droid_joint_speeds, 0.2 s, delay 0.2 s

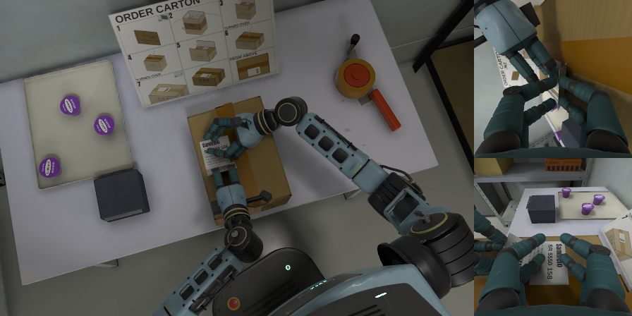R joints 15 19 -19 82 78 -62 18, 517 -65 153, 27 83 -49, 95 -31 0, 20, tips 18 -18 131, 19 18 131, -19 18 131, -19 -21 131. L joints 22 20 -76 107 -29 -65 71, 443 -48 166, 83 -27 -50, -47 15 -87, 1, tips 18 15 128, 19 -2 124, -19 -3 124, -19 17 130. Torso joints 792. Base. Camera 207 61 1250, 22 -14 -97, -54 -84 0

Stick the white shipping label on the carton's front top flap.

[0.00, 0.00, 0.00, 0.00, 0.00, 0.00, 0.00, 0.82, 0.000, 0.000, 0.000, 0.000, 0.000, 0.000, 0.000, 0.000, 0.000, 0.000, 0.005, -0.002, 0.00, 0.00, 0.00, 0.00, 0.00, 0.00, 0.00, 0.57, 0.000, 0.024, 0.006, 0.000, -0.009, 0.003, 0.000, -0.012, 0.007, 0.000, 0.014, 0.002, 0.000, 0.000, 0.000, 0.00]
